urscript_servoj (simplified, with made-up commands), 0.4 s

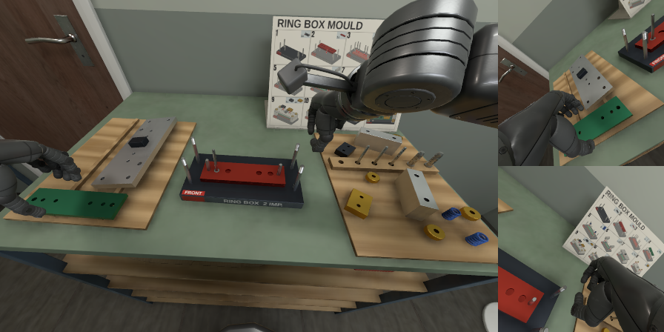R joints 134 48 -91 121 75 -90 80, 516 -168 101, 9 -1 -100, 99 -14 9, 10, tips 17 29 106, 18 64 108, 7 43 74, -10 40 66, -21 39 59. L joints 135 85 -90 130 88 -80 38, 437 318 66, 1 -1 -100, -99 15 -1, 60, tips 15 -9 124, 21 -84 125, 4 -84 125, -12 -85 122, -28 -87 109. Torso joints 112. Base. Head -4 30. Camera 227 -6 336, 68 -7 -73, -7 -100 2
right: servoj([2.3452, 0.8355, -1.5801, 2.1173, 1.3083, -1.5783, 1.3995])
right: rq_move(229)
right: set_thumb([0.017, 0.029, 0.106])
right: set_index([0.018, 0.064, 0.108])
right: set_middle([0.007, 0.043, 0.074])
right: set_ring([-0.010, 0.040, 0.066])
right: set_little([-0.021, 0.039, 0.059])
left: servoj([2.3631, 1.4885, -1.5787, 2.2694, 1.5337, -1.3970, 0.6590])
left: rq_move(96)
left: set_thumb([0.015, -0.009, 0.124])
left: set_index([0.021, -0.084, 0.125])
left: set_middle([0.004, -0.084, 0.125])
left: set_ring([-0.012, -0.085, 0.122])
left: set_little([-0.028, -0.087, 0.109])
set_torso([0.112])
set_base([0.000, 0.000, 0.0000])
set_head([-0.0783, 0.5253])

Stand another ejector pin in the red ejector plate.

right: servoj([2.3367, 1.1377, -1.5893, 2.1057, 1.3038, -1.4896, 1.0978])
right: rq_move(227)
right: set_middle([0.007, 0.044, 0.075])
left: servoj([2.3629, 1.4876, -1.5790, 2.2688, 1.5331, -1.3978, 0.6592])
left: rq_move(95)
left: set_little([-0.028, -0.087, 0.110])
set_base([0.000, 0.000, 0.0002])
set_head([-0.0764, 0.5252])
